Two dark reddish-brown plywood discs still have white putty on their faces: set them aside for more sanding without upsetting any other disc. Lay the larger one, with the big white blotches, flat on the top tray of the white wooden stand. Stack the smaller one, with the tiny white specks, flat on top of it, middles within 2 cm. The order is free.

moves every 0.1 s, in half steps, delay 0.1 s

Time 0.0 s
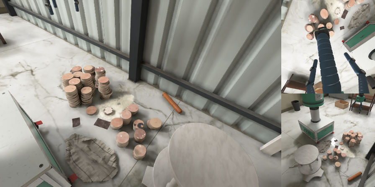C544 R405553446500600500573500432128e387366390

hold
R502506504
R506518508500500500470
R513542518
R521564529
R527584537
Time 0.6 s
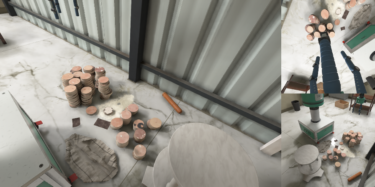C544 R408561450500600499573500432098e389374394

R529592541
R531598545
R531600545
R533598545
R533598545
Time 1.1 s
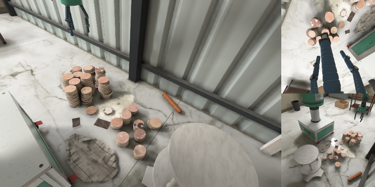C544 R416589462500600499573499432098e396400404

R533598545
R531600545
R531598545
R531600543
R529602541
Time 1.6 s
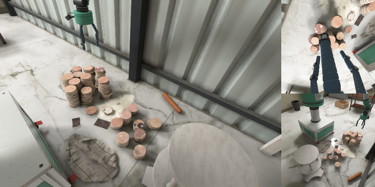C544 R424615473499600499573499432098e400429410

R527602541
R527604537
R525606535
R519600527
R513590520e493622474
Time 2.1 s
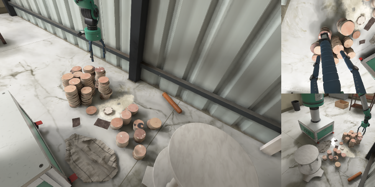C544 R429639481499600498573499432098e402463409

R510568512
R504550506
R502524506
R500510502
hold
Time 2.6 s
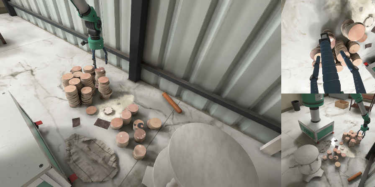C544 R431650483500600500573500432098e401479405

hold
R500500500
R500508500
R500520500
R500536498
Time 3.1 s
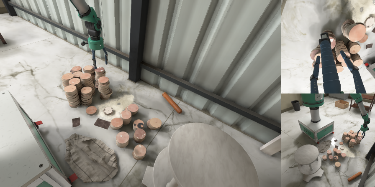C544 R431652483500600500573500432098e400481405

R500544500
R500542500
R498534500
R500524502
R500520502
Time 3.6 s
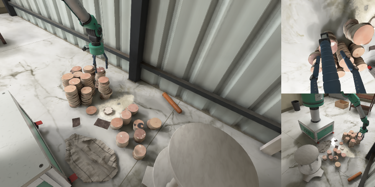C544 R430661482500600499573500432098e399494401

R500512500
hold
hold
R500498500500500500465
hold
hold
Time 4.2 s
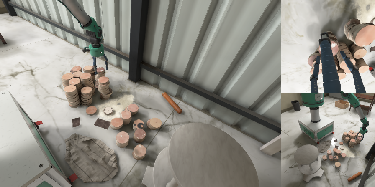C544 R430663482500600500573500432098e398497400

hold
hold
hold
hold
hold
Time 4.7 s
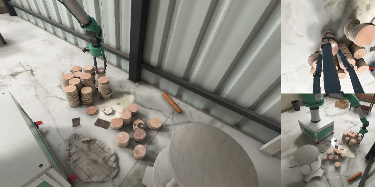C544 R430663483500600500573500432073e399496400

hold
R500492500
R500482500
R502468502
R500462500
R500464500
R500474498
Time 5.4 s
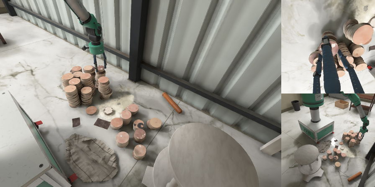C544 R431657483500600500573500432073e400486404

R500486498
hold
hold
hold
R502484500
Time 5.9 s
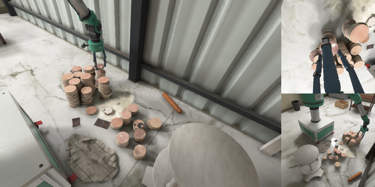C544 R431654482500600500573500432073e400484404

R504466496
R515442482e519412519
R525428463
R538420445
R546426429
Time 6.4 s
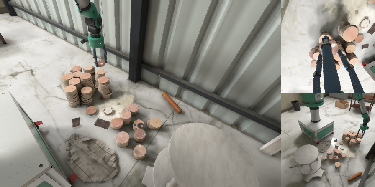C544 R437638474500600501573500432073e406462407

R553434418
R557438414
R561444412
R563450410
R563454408
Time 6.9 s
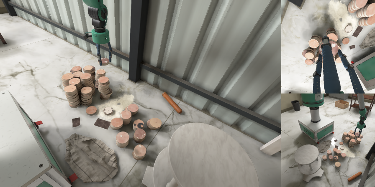C544 R451623452500600501573501432073e419439400

R561456408
R563458408
R563460406
R563460406
R563462406
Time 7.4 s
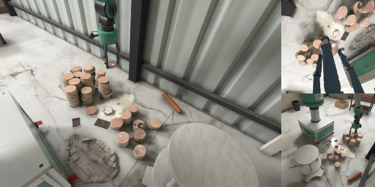C544 R466614430500600501573501432073e433424388

R565464408
R565466408
R565466406
R565466404
R565466406
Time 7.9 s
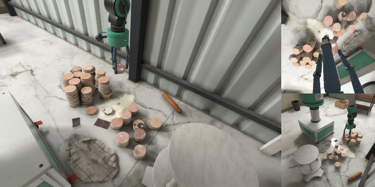C544 R484604404500600501573501432073e447413372

R563466406
R563468406
R565468406
R565468406
R565466406
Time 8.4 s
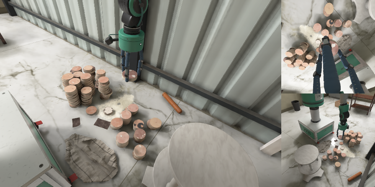C544 R499597382500600501573501432073e458404354

R563466406
R563466408
R565464408
R565466406
R565466406
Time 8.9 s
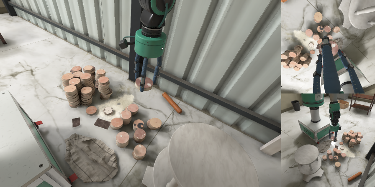C544 R515588357500600501573501432073e466398335

R565466406
R565466406
R563466406
R565466408
R565468406
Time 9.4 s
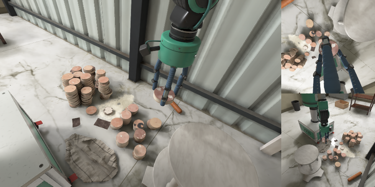C544 R532579333500600501573501432073e472393317

R565474406
R565478404
R567484404
R565494402
R565510406
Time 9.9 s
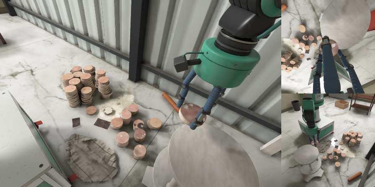C544 R548574308499600500573501432073e477395300

R561530410
R550548426
R540558443
R521554469
R510540486
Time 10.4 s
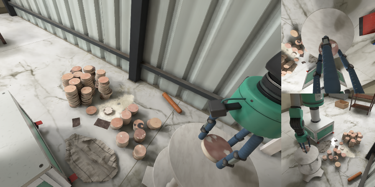C544 R560587290499600500573501432073e483410289

R504520498
hold
hold
hold
hold
R500502500
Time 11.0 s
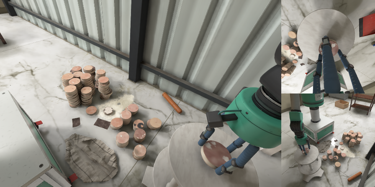C544 R560589290500600500573500432073e484413289

R500508500
R500510500
R498510500
R500508500
R500510500
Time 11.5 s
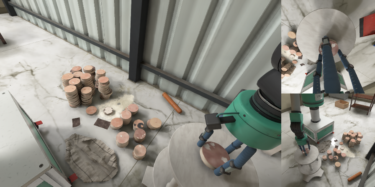C544 R560591290500600500573500432073e484415289

R500510500
R500510500
R500508500
R500508500
R500508500
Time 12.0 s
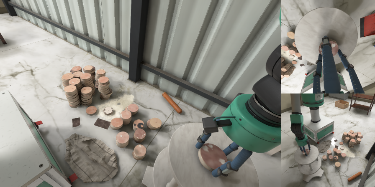C544 R560594290500600500573500432073e485417289

R502508500
R500506500
hold
hold
R500500500500500500524
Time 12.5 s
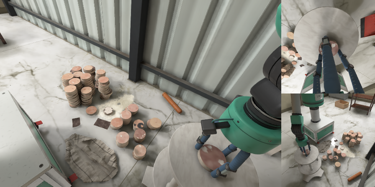C544 R561595290500600500573500432073e485418289

hold
hold
hold
R500500500
hold
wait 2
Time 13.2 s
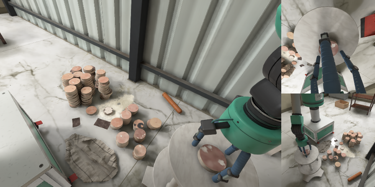C544 R561595290500600500573500432097e485418289

R500486500
R498470500
R496448508
R487434520
R471428543
R454434565500500502495
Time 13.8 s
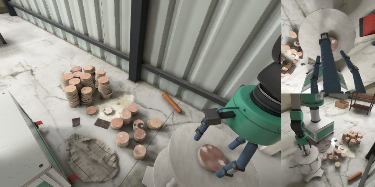C544 R558582294501600500573499432097e482405291

R441452582500502502500
R439466590
R435486594500504502500
R437498594500504502500
R435512592502506502500
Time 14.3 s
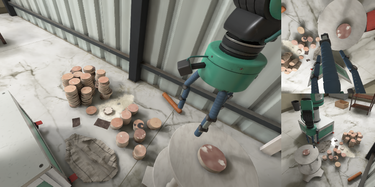C544 R542575317500600499571499430092e475393307

R437522592502506502500
R439536588502506500500
R443550584502508500500
R448564574502508500500
R454576567500508500500
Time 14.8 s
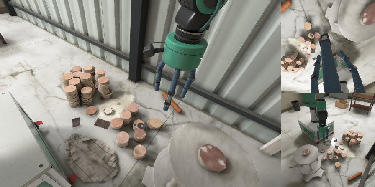C544 R528584338500600500567500426092e471398323

R460588557500508500500
R464596549502508500500
R473604539502508500500
R479606531502508500500
R483610523502508500500
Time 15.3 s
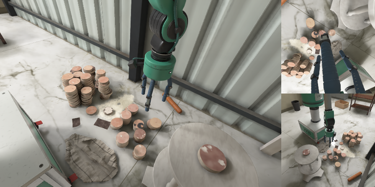C544 R519608351500600499561499421092e472419333

R485610520502508498500
R489612516502506498500
R492612512502506498500
R496612508502506498500
R496612506
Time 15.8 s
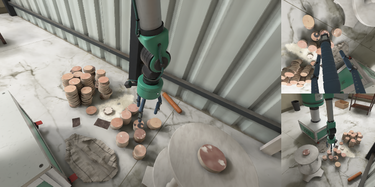C544 R516637355499600499556500417092e473447337

R498614504502502498500
R498612504
R500602502
R500586502
R502562500
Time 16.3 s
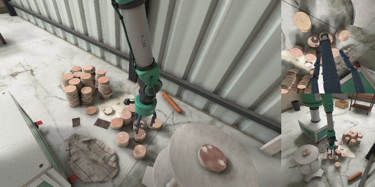C544 R515667356499600500555500416092e469476336

R502540500
R502518500500502498500
hold
R500498500500500498500
hold
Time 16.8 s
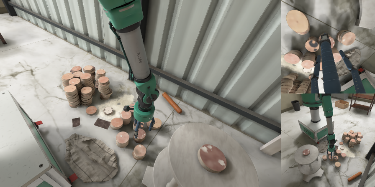C544 R515672357500600500554500416092e468482336

hold
R502510500
R502522500
R500538498
R502544500
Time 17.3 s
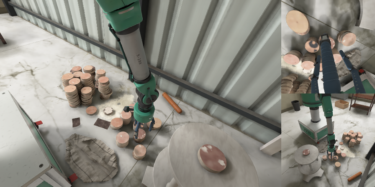C544 R516676356500600500555500416092e466487335

R500542500
R500532500
R502522500
R498520500
hold
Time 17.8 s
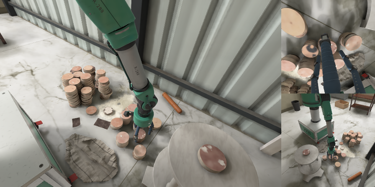C544 R516684356500600500555500416092e463497334

R500504500
hold
R500500500500500500464
hold
hold
hold
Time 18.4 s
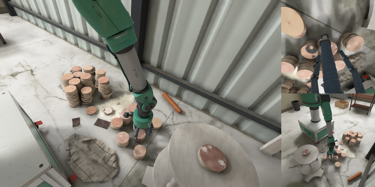C544 R516685356500600500555500416092e463497334

hold
hold
hold
hold
R500498500
R500492500
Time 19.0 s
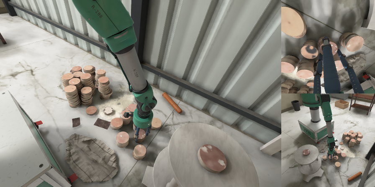C544 R516685356500600500555500416068e463497334

R500482500
R502468500
R500462500
R500464500
R500474500
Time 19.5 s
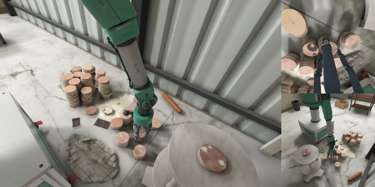C544 R516679356501600500555500416068e466488335

R498488500
hold
R498500500
hold
R500496500
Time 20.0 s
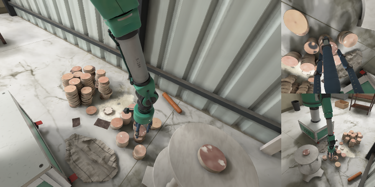C544 R516677357500600500555500416068e466487335

R500486500
R500468500
R502440500
R504414500
R502396498
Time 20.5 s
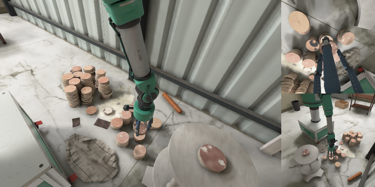C544 R516665356501600500555500416068e469474336

R502390496
R504386494
R504386494
R506384492
R506386490
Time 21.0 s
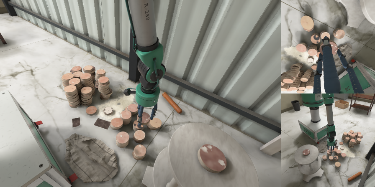C544 R517634355501600500555500416068e472444336

R510386486
R511388482
R515388478
R519388475
R523392469
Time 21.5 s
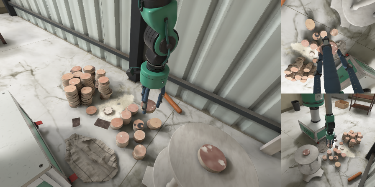C544 R520605350501600500555500416068e472416332

R525396463
R532402453
R538406445
R546416435
R550426428
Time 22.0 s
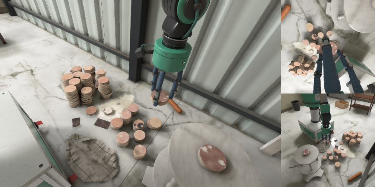C544 R530581336500600500555500416068e471396321

R555442420
R559452416
R561466412
R563476408
R561490406
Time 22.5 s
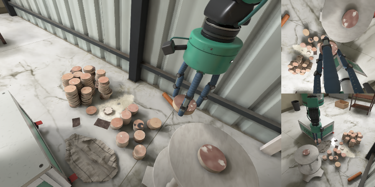C544 R545572313500600500555501416068e474391305

R563502408
R563520410
R557536414
R546550431
R534558453
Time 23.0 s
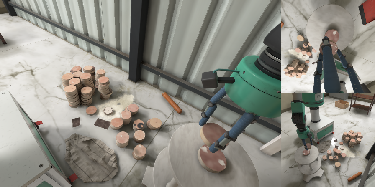C544 R558578294499600501555501416068e481403291

R517552475
R508536490
R502516498
hold
hold
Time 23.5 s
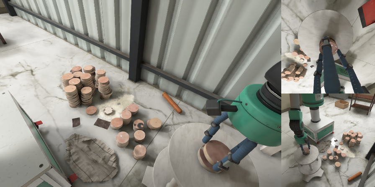C544 R560586290500600500555500416068e483411289

R500498502
hold
R500502500
R500508500
R500510500
R500510500
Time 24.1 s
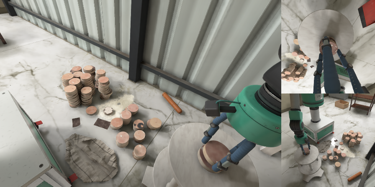C544 R560588290500600500555500416068e483412289

R500510500
R500510500
R500508500
R500506500
R500506500
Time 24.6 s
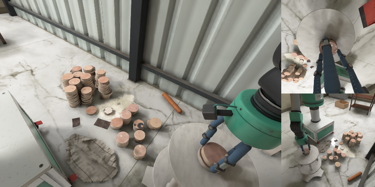C544 R560590290500600500555500416068e483414289

hold
hold
R500500500500500500524
hold
hold
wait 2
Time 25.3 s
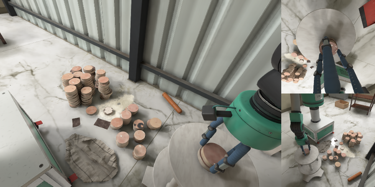C544 R560591290500600500555500416091e484415289

hold
R500496500500500500536
R500486500
R500472500
R500448500
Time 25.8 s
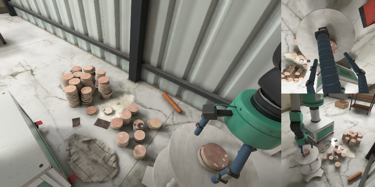C544 R560588290500600500555500416128e483412289

R500430500
R500420500
R500424500
R500442500
R500462500
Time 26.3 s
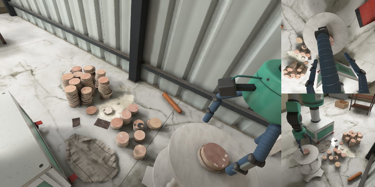C544 R561569290501600500555500416128e479397289

R498484500
hold
hold
hold
hold
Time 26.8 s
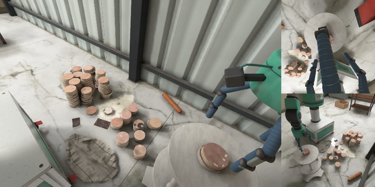C544 R560568290500600500555500416128e479396289

hold
R500498500
hold
hold
hold
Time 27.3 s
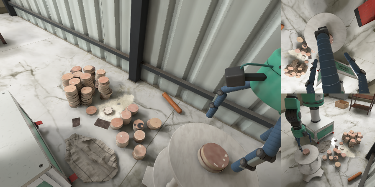C544 R560568290500600500555500416128e479396289

hold
hold
hold
hold
hold
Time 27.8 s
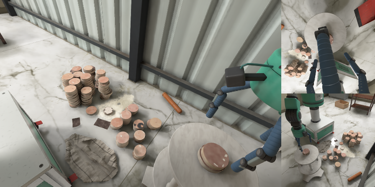C544 R560568290500600500555500416128e479396289

done
